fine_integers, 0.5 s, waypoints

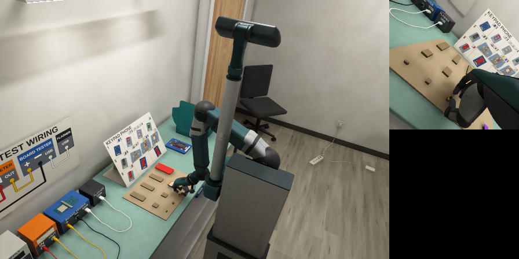R 60 397 19, 1 0 -100, 3 100 0, 6, tips 18 32 106, 18 62 108, 6 43 74. Base. Camera -881 -68 1150, 77 34 -55, 46 -88 9
5970,39678,1946,471,31361,-24,551,1751,3201,10616,1816,6200,10755,641,4303,7387,0,0,0

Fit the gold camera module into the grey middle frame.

5840,39773,923,459,31380,3,589,1759,3134,10636,1814,6197,10758,640,4310,7405,-24,0,6
